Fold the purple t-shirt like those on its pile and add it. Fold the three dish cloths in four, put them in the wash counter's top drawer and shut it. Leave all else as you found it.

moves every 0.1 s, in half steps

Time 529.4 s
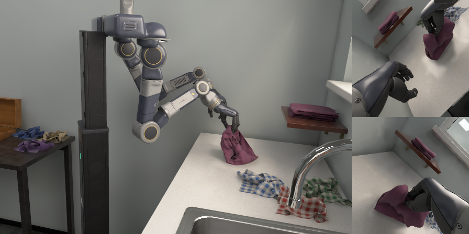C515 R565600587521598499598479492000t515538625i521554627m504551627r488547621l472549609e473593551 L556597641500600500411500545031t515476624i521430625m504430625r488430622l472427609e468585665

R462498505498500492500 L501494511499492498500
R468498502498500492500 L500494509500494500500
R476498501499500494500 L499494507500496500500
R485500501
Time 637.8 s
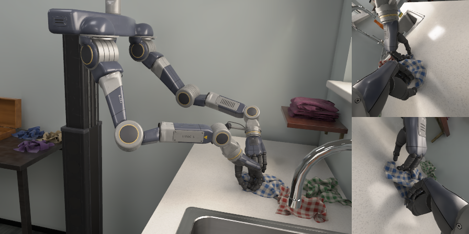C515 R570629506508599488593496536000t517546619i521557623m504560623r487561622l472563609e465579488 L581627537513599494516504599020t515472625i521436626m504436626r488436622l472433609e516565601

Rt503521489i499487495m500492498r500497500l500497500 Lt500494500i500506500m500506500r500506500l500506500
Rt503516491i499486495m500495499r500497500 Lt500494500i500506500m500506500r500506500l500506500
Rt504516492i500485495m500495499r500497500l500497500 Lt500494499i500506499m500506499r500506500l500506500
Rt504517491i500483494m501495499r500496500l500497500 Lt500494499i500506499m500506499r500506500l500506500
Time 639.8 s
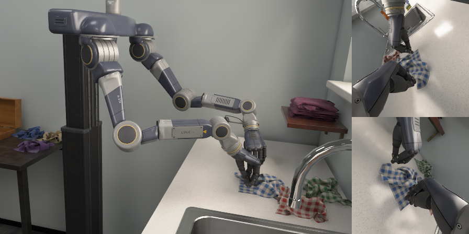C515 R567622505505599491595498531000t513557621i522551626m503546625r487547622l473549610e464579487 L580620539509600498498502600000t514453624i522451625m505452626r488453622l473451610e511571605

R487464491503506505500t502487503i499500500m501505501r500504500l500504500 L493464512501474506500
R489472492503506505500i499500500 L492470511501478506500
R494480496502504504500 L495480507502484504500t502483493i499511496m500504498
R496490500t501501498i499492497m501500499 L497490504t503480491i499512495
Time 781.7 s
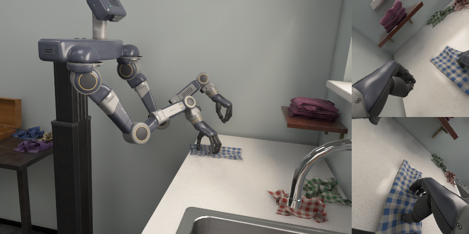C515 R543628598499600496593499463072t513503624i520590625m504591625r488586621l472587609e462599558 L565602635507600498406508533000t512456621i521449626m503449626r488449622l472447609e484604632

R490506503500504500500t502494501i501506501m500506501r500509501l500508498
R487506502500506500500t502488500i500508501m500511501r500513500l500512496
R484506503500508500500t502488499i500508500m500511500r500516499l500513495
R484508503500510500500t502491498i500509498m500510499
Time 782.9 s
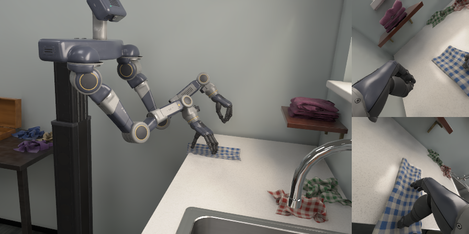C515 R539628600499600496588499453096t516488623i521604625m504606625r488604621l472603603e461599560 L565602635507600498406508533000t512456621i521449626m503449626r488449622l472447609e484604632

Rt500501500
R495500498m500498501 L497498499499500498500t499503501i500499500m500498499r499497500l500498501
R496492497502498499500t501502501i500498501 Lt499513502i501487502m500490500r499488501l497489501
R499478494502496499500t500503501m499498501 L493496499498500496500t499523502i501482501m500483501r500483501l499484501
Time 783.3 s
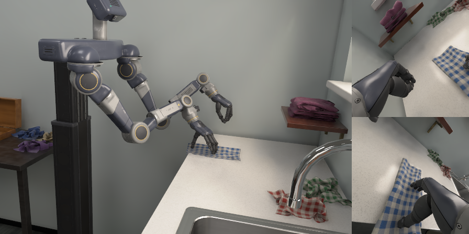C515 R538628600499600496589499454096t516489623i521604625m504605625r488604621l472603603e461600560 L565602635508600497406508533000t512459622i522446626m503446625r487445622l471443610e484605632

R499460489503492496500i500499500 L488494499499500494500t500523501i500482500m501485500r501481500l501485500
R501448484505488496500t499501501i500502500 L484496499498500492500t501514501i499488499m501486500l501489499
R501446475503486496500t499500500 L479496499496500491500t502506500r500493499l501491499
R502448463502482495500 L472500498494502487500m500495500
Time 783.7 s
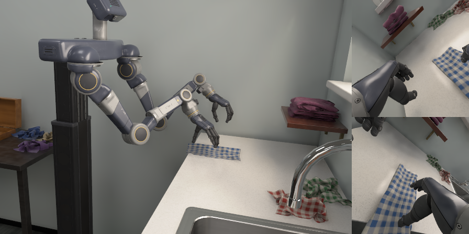C515 R539618596502600499592497461096t515490624i521602625m503603626r488604621l472603603e462600557 L563601635513599495407514533039t512481624i521427626m504427626r488426622l472426609e480607632

R503456452500480496500m501500500 L465502497495506485500l501497500
R502462441501480497500 L456506492494510483500t501500501
R501464430501480497500 L449510492491510482500
R501468420499480498500 L445512487491508482500
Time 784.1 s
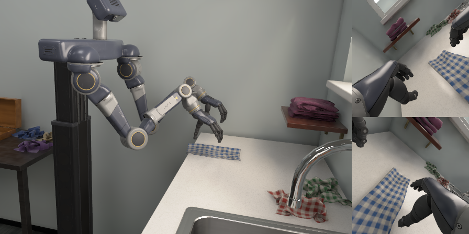C515 R540609584505600500597495476096t515490623i521604625m504604626r488604621l472603603e461603550 L555603634525596489411528537040t514481624i521426626m504426626r488425621l473423609e467613634

R501472415498480496500 L441514484491508482500t501500500i500499499
R500476413498480496500 L438516483491510482500
R500478413499480498500 L438518482491510482500t501500500
R501482420501480497500 L438520479491508482500
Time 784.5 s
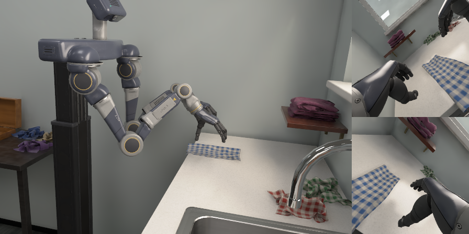C515 R541604566507600500599493491096t515490623i521604625m504604626r488604621l472603603e458605541 L542606630537591481419542541041t515481624i521426625m504426626r488425621l473423609e445618638

R502486426501480497500 L440520478491508482500
R502488432499482498500 L441522475491508482500
R503488438499486498500 L442526473489508481500
R504490445499488498500 L439530467488508479500
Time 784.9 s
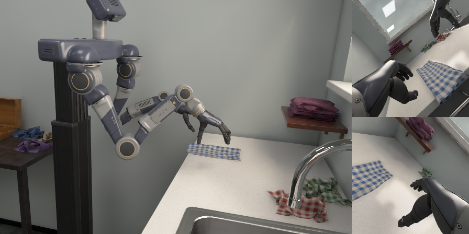C515 R542601550508600501600491504096t515490623i521604625m504604626r488604621l472603603e457606535 L530611624548583472428556542041t515481624i521425625m504426626r488425621l473423609e418614645

R503492447500488500500 L440532465488506479500
R504492449500488500500 L441534462486506480500
R503494452500488500500 L443538461486506480500
R503496461500490500500 L449536465489504483500
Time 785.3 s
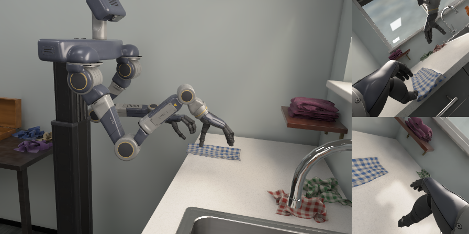C515 R543600539508600502599491514096t515490623i521604625m504604626r488604621l472603603e458604530 L518618616558572462440570539041t515481624i521425625m504426626r488425621l473423609e397602652

R502498468500492500500 L456528470491504487500
R500498478 L468518476494504487500
R500498487500498500500 L480512483496502491500
R499498494500498500500 L489506492
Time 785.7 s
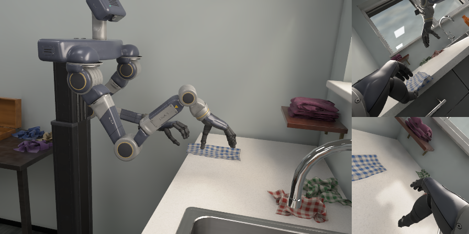C515 R544600534508600502598492518096t515490623i521604625m504604626r488604621l472603603e459604528 L511623610564564458447577536041t515481624i521425625m504426626r488425621l473423609e391597646

hold
hold
hold
R498500501
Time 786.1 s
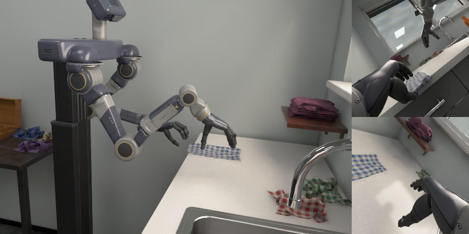C515 R544600534508600502598492518096t515490623i521604625m504604626r488604621l472603603e459603528 L511623610564564457447577536041t515481624i521425625m504426626r488425621l473423609e391597646

hold
hold
hold
L498510501i500499500m500501499r500502500l500502500
L500520500499498498500t500494499i500502500m500502499
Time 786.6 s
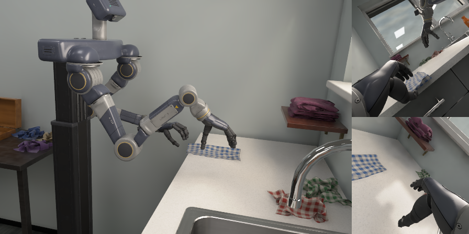C515 R544600534508600502598492518096t515490623i521604625m504604626r488604621l472603603e459603528 L511624610564564457447577536040t515481624i521425625m504426625r488426621l473424609e391597646

L505528496499496498500t500498500m500502500e508510489
L509532491499496498500t500493499i500503500m500502500e513512489
L513526489t500501500i500501500m500501500
L516516488500498500500
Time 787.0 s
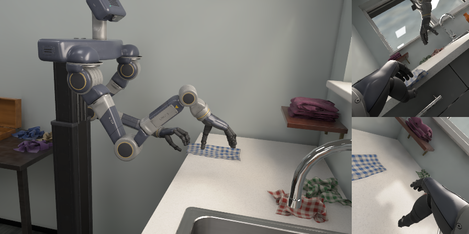C515 R544600534508600502598492518096t515490623i521604625m504604626r488604621l472603603e459603528 L513630608565563458447578534034t515477624i521428625m504428625r488427621l472425609e393600643

L522510487m500499500
L528506484501498502500
L526502485
L518500487
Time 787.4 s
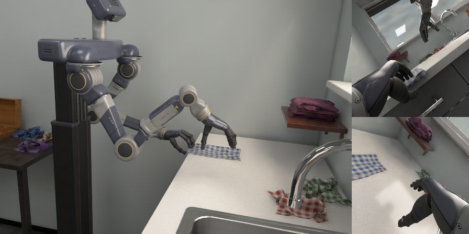C515 R544600534508600502598492518096t515490623i521604625m504604626r488604621l472603603e459603528 L519632605565564459446577534036t515478624i521428625m504427625r488427621l472425609e398603643

L510500493
hold
hold
hold
Lt500496500i500504500m500505500r500505500l500505500
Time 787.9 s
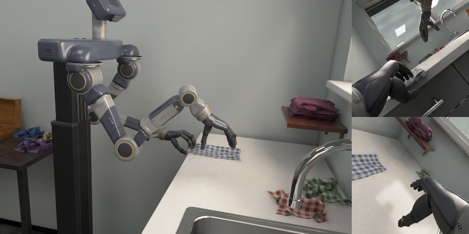C515 R544600534508600502598492518096t515490623i521604625m504604626r488604621l472603603e459604528 L520632604565564459446577534036t515478624i521428625m504427625r488427621l472425609e399604643

hold
Li500504500m500505500r500505500l500505500
Lt500497500i500504500m500505500r500505500l500505500
L497498499i500504500m500505500r500505500l500505500
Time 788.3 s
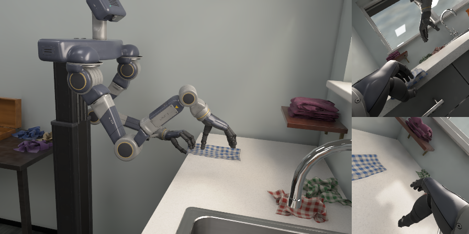C515 R544600534508600502598492518096t515490623i521604625m504604626r488604621l472603603e459603528 L520632604565564459446577534025t515474624i521434625m504435625r488434621l472432609e399604643

Lt500497500i500504500m500505500r500505500l500505500
Lt500497500i500504500m500505500r500505500l500506500
Lt500497500i500504500m500505500r500505500l500506500
Lt500497500i500504500m500505500r500505500l500506500
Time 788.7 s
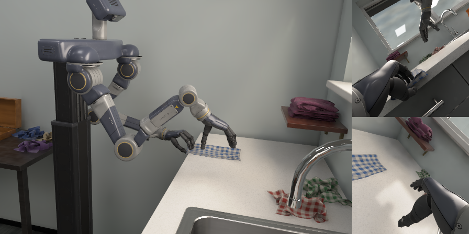C515 R544600534508600502598492518096t515490623i521604625m504604626r488604621l472603603e459603528 L520631604565564459446577534017t515471624i521438625m504439626r488441622l472440609e399604643

Lt500497500i500504500m500506499r500505500l500506500
Lt500496500i500505500m500507499r500505500l500506500
Lt500496500i500505500m500507499r500505500l501506500
Lt500496500i500506500m500501499r500505500l501506500
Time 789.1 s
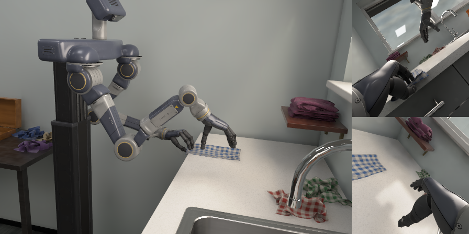C515 R544600534508600502598492518096t515490623i521604625m504604626r488604621l472603603e459603528 L520631604566563459446577534010t515466624i521442626m503442627r487446622l472447610e399604643

L497504504501500502500t500496501i500507500r500506500l500505500
L497506504t500496500i500508499r500507499
Lt500495500i499509498r501503499
Lt500494500i499508498r501502498
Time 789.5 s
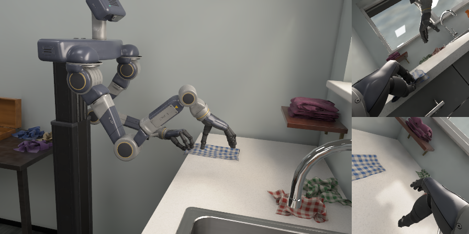C515 R544600534508600502598492518096t515490623i521604625m504604626r488604621l472603603e459603528 L520630604565564459446577534004t515463625i521448626m504442625r487447623l472451610e399604644

hold
Lt500492499i500503499
Lt502482493i499511496m501505498r501504498
Lt504468485i498519492m501509497r501505498
Lt506458475i496525487m501512494r501506497
L500506500t506459476
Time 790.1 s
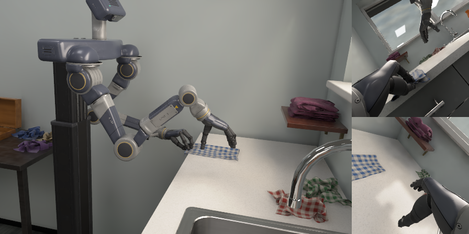C515 R544600534508600502598492518096t515490623i521604625m504604626r488604621l472603603e459603528 L520630604565564459446577534000t515460625i521449626m504443625r488448622l472451610e399604644

hold
L501506502m500510496
L501504502t505462478
hold
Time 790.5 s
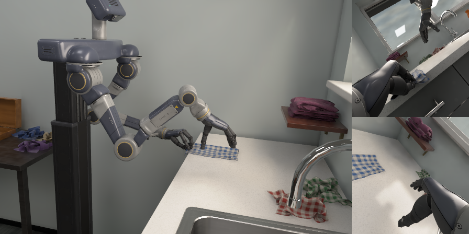C515 R544600534508600502598492518096t515490623i521604625m504604626r488604621l472603603e459603528 L520630604565564459446577534000t515457624i523447626m503444624r488450620l472451610e399604644

L499502503
L499502503
hold
L500500500
hold
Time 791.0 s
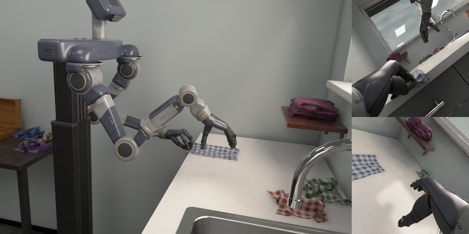C515 R544600534508600502598492518096t515490623i521604625m504604626r488604621l472603603e459603528 L520630604565564459446577534000t515457624i523447626m503445624r488451620l472451610e399604644

L498498501
hold
hold
L501498502500502500500
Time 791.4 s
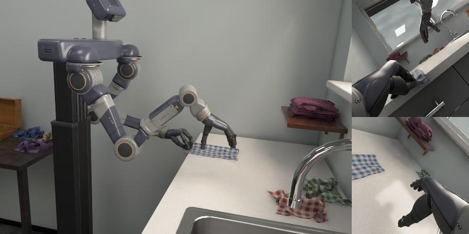C515 R544600534508600502598492518096t515490623i521604625m504604626r488604621l472603603e459603528 L520630604565564459446577534000t515457624i523447626m503445624r488452619l472451610e399604644

hold
L498498501500500500500
L497500499
hold
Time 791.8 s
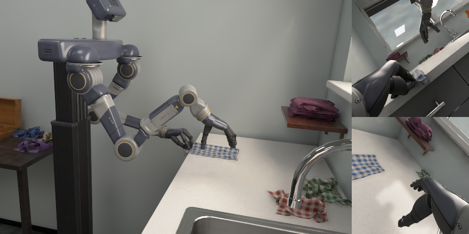C515 R544600534508600502598492518096t515490623i521604625m504604626r488604621l472603603e459603528 L520629604565564459446577535000t515457624i523447626m503445624r488453619l472451610e399604645

hold
hold
L500496500
L500494500501500502500
L500488500503500505500
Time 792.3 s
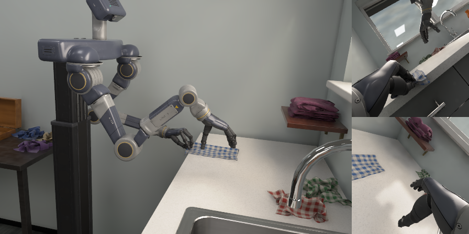C515 R544600534508600502598492518096t515490623i521604625m504604626r488604621l472603603e459603528 L520629604564565459445576535000t515457624i523447626m503445624r488453619l472451610e399604645

L502482499501500506500
L504474500502500508500e513504540
L506468499503500510500
L509462496503500512500
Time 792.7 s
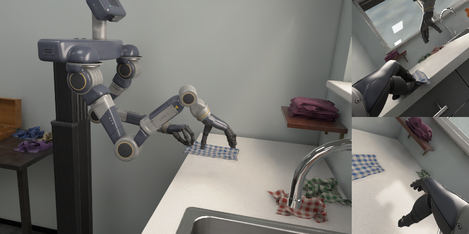C515 R544600534508600502598492518096t515490623i521604625m504604626r488604621l472603603e459604528 L521624603560570460441572536000t515457624i523447626m503445624r488453619l472451610e402605653

L513460494503500514500
L517460494503500514500
L520464495504500518500
L522466494506500522500
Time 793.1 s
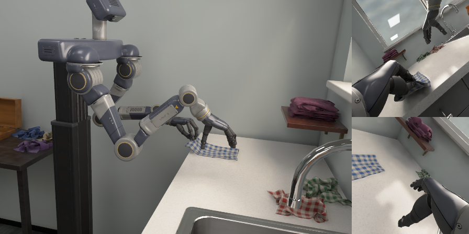C515 R544600534508600502598492518096t515490623i521604625m504604626r488604621l472603603e459604528 L525616602551577462433564539000t515457624i523447626m503445624r488453619l472451610e408609648

L525466497505498524500
L529468495506498526500
L534468492506500526500
L537470489506500526500
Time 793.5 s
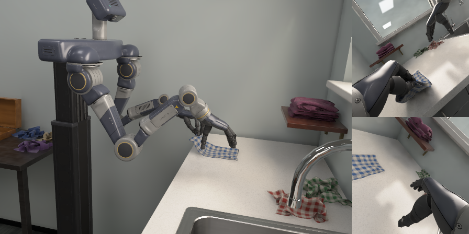C515 R544600534508600502598492518096t515490623i521604625m504604626r488604621l472603603e459604528 L531609601536587466422548541000t515456624i523447626m503445625r488453619l472451610e428616643

L537476489509500527500
L537482489509500527500i495527486
L539486488506500526500
L538492486506500526500
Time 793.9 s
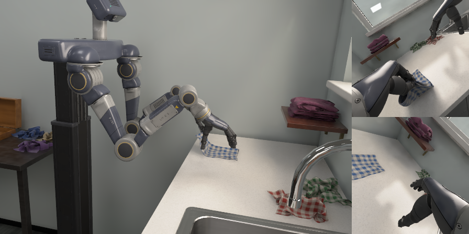C515 R544600534508600502598492518096t515490623i521604625m504604626r488604621l472603603e459604528 L539605598518594471414530542000t515456623i523447627m503445625r488453619l472451610e453617639

L539498485507500523500
L542502486507500523500
L545504487505500524500
L545506487505500524500
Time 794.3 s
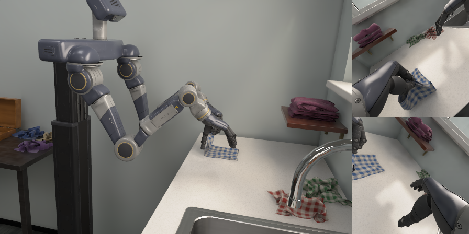C515 R544600534508600502598492518096t515490623i521604625m504604626r488604621l472603603e459604528 L548606595500597475411511543000t514456623i523447627m503444625r488453619l472451610e471612636

L544508485507500523500
L544510485507500523500
L542510486507500523500
L539512490506500522500
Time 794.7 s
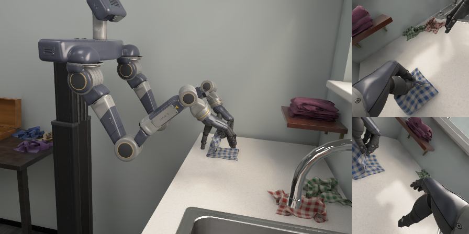C515 R544600534508600502598492518096t515490623i521604625m504604626r488604621l472603603e459604528 L558608592481596480410492544000t514455623i523447627m503444625r488453619l472451610e486604633

L538514490506500522500
L535520490506500522500
L535522490506498522500
L533526490505498520500
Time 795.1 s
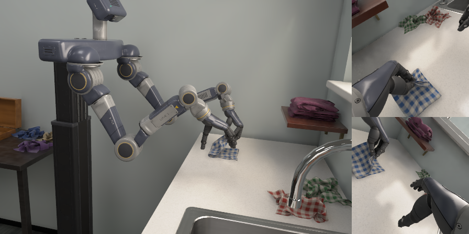C515 R544600534508600502598492518096t515490623i521604625m504604626r488604621l472603603e459604528 L566613590465592484413474543000t514455623i523447627m503444625r488453619l472451610e496594630

L531528491505500520500
L525528492504500518500
L519524493503500514500
L515520495503500510500
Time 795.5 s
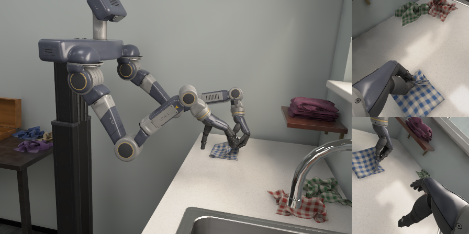C515 R544600534508600502598492518096t515490623i521604625m504604626r488604621l472603603e459604528 L572619589452587487418461542000t514455623i523447627m503443625r488453619l472451610e503585628

L512516497504500507500
L506510499503500505500
L502504499502498504500
L500502500
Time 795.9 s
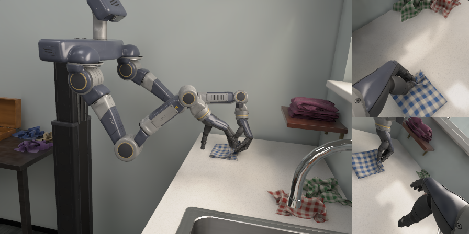C515 R544600534508600502598492518096t515490623i521604625m504604626r488604621l472603603e459604528 L574621588448584489420456541000t514455623i523447627m503443625r488453619l472451610e506579627

L498500501500500500500
hold
hold
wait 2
L496498500
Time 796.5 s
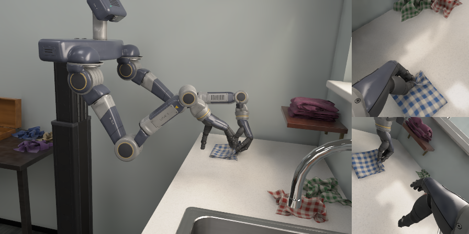C515 R544600534508600502598492518096t515490623i521604625m504604626r488604621l472603603e459604528 L574621588448584489420456541000t514455623i523447627m503443625r488453619l472451610e506579627

L494498501
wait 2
L498498501
hold
L498500501
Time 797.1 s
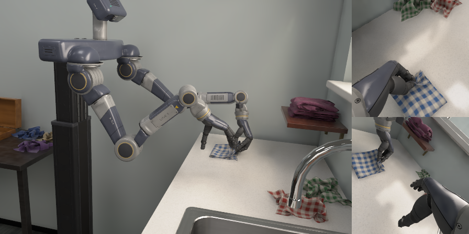C515 R544600534508600502598492518096t515490623i521604625m504604626r488604621l472603603e459604528 L574622588448584489420456541000t514455623i523447627m503443625r488453619l472451610e506580627

L497504499501500502500
L497508499500500504500
L497508499
L497508499501500502500
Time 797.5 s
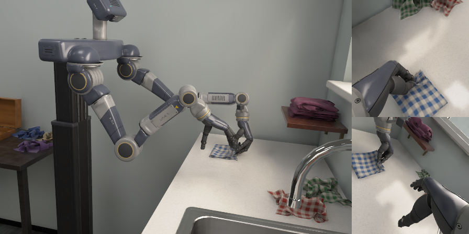C515 R544600534508600502598492518096t515490623i521604625m504604626r488604621l472603603e459604528 L574623588446583489421454541000t514455623i523447627m503443625r488453619l472451610e507578627

L497506499501500502500
L497502499501500502500
hold
hold
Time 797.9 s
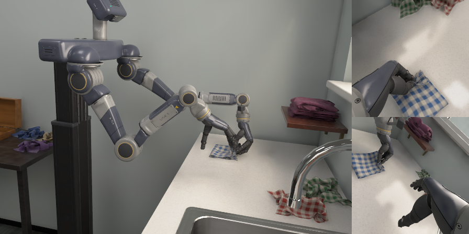C515 R544600534508600502598492518096t515490623i521604625m504604626r488604621l472603603e459604528 L574624588445583489422453541000t514455623i523447627m503443625r488453619l472451610e508577626

hold
L496498502499500498500t505475486i496520491m502507496r500496501l500496500
Lt502497497i498502498m501498499r499488502l499489501
L498498501499500498500t501515501i498488500m501492500r499482502l500483500
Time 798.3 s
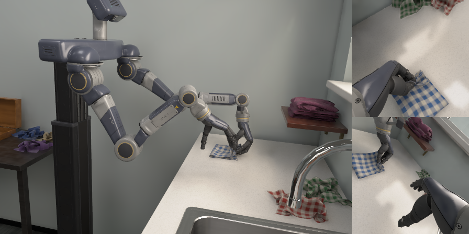C515 R544600534508600502598492518096t515490623i521604625m504604626r488604621l472603603e459604528 L574624588446583489421454541000t513456622i523445626m504441625r488445621l471444610e507578627

L498498501500500496500t501518502i497488499m500491500l500487500
L498498501t502519502i498487498m500493500r500492500l501494499
Lt500508501i500495499m500497500r500497500l501495499
L498498501499500498500t500501500
